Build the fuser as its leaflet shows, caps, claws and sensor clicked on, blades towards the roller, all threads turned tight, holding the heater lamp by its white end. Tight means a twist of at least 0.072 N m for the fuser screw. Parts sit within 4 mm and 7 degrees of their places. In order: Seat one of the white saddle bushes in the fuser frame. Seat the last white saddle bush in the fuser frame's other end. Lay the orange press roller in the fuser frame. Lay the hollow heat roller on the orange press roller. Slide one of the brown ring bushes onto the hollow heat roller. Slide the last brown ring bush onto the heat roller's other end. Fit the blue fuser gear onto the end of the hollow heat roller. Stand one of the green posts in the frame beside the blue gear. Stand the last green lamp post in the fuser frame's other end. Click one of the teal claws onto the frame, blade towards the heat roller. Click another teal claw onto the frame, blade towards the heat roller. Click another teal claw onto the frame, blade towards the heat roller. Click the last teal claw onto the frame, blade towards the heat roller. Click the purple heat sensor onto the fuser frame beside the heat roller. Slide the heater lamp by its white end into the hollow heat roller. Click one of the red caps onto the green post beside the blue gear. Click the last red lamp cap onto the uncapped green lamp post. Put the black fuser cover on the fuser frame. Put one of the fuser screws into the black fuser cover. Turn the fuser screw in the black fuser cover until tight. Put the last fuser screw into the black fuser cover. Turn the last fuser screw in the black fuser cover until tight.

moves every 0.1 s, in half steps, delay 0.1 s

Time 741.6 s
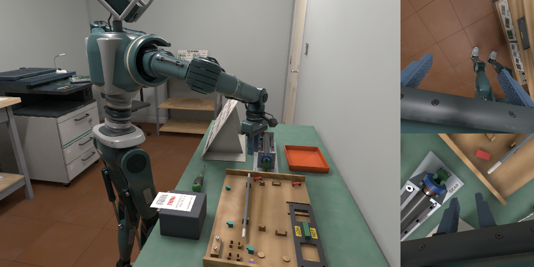C520 R547609487500600499430499429027e501527439 L432567661500600500563500422110e358498660

R425528414500524500500e399506454
R431526422498520500500e410502467
R438532427498520500500e418500475
R444538429500520500500e427500482
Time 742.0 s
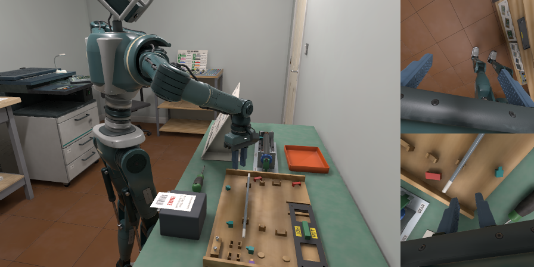C520 R532615470500600499419499442027e480529429 L432567661500600500563500422110e358498660

R455534440500516500500e443498489
R465528454500512502500e460498494
R481522475
R493516490500504500500
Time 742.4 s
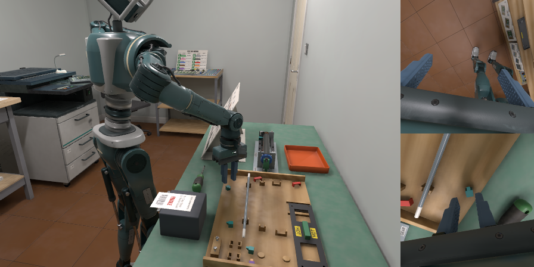C520 R523622458499600499413499451027e467529426 L432566661500600500563500422110e358498660

hold
R500502500
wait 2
R502506500500502500500
R502512502500504500500
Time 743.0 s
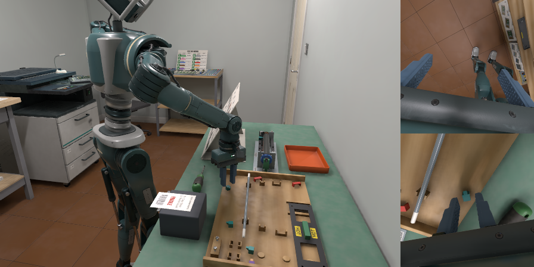C520 R522623457500600499412499452027e467530426 L432567661500600500563500422110e358498660

R502520502
R500524500
R500518498
hold
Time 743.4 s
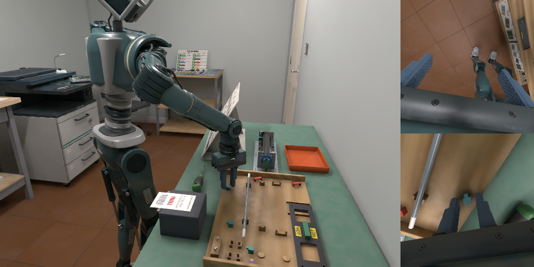C520 R523627458500600499411499454027e469530426 L432567661500600500563500422110e358498660

hold
R500498500500500500473
hold
hold
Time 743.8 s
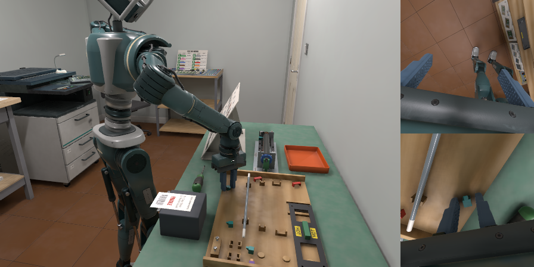C520 R523628457500600499412499453025e470530426 L432567661500600500563500422110e358498660

hold
hold
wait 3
R500492500
R500482500
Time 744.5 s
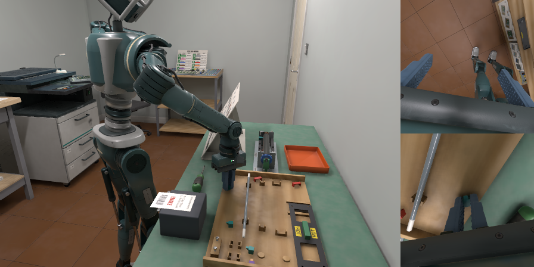C520 R523628457500600499412499453012e470530426 L432567661500600500563500422110e358498660

R500480502
R502484506
R517480521500494500500e510504501
R534470542500486500500e534502506
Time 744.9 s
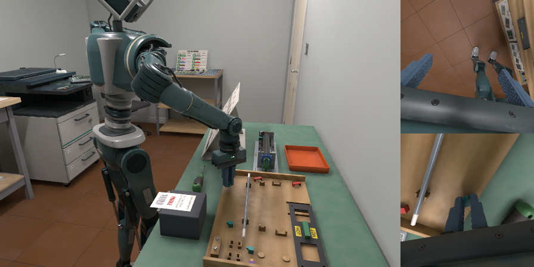C520 R523624458500600499412499453012e468529426 L431567661500600500563500422110e358498660

R551462559500480500500e557502513
R558462569500478500500e571500518
R571462580500474500500e588500529
R579462590500470500500e602496540
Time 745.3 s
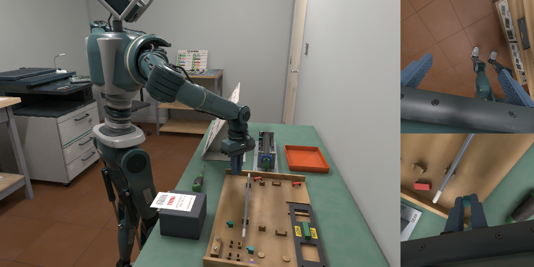C520 R532617469500600499418499443012e479530428 L432567661500600500563500422110e358498660

R584462595500468500500e607490552
R579464594500468500500e603484558
R569468586500472500500
R557476579500476500500
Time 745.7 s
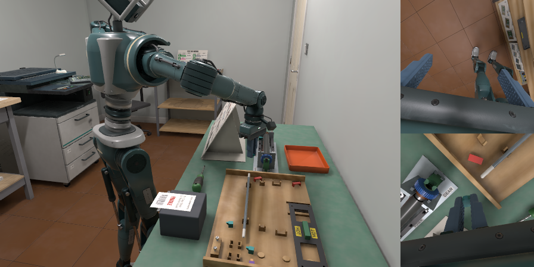C520 R549609489500600499433499426012e500528438 L432567661500600500563500422110e358498660

R548486573502476498500
R542496576502476500500
R539506590500472500500
R538514606500468500500e570486596
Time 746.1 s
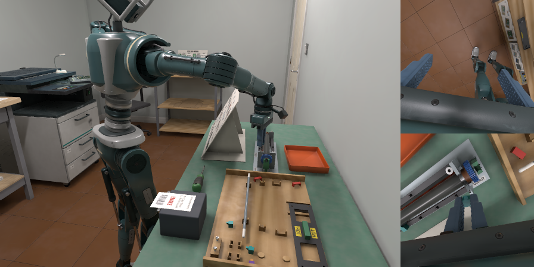C520 R560606505500600499447499415012e515525451 L432567661500600500563500422110e358498660

R529518615500466498500e564488603
R520514613502468498500
R505516594502474500500
R500516568500480500500
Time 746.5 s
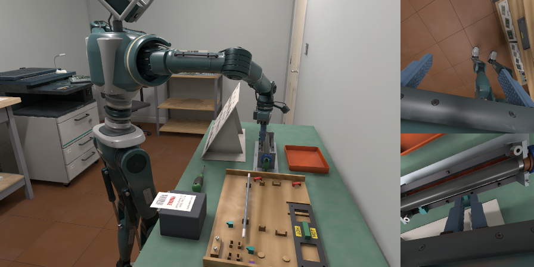C520 R566609528500600499469499405012e528523472 L432567661500600500563500422110e358498660

R498522538
R499526516500496500500
R498520502
hold
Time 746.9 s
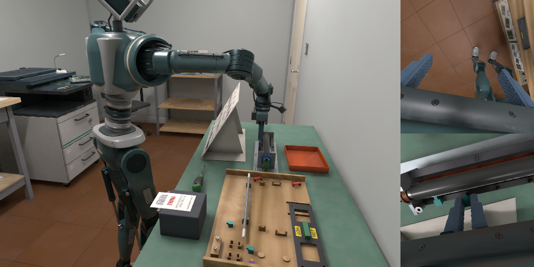C520 R566613538500600499478499403012e531525481 L432567661500600500563500422110e358498660

hold
hold
R502506500502500500500
R502514498
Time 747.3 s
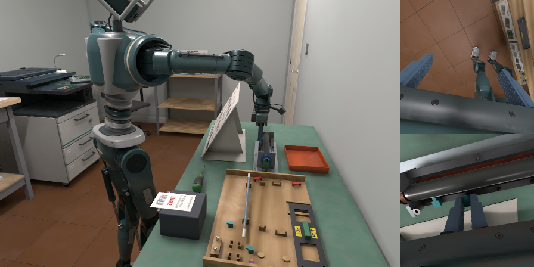C520 R566614538500600499478499402012e531525481 L432567661500600500563500422110e358498660

R500516498
R500512500
R500512500
R500510500
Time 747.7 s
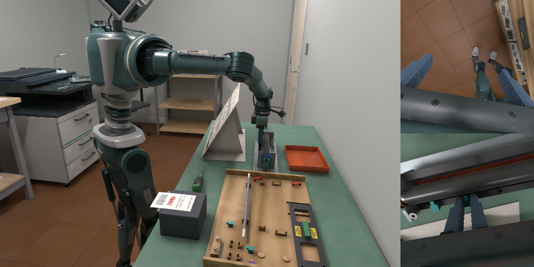C520 R566617538500600500478500402012e531527481 L432567661500600500563500422110e358498660

R500506500
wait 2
R500510500
R500516500
R500516500
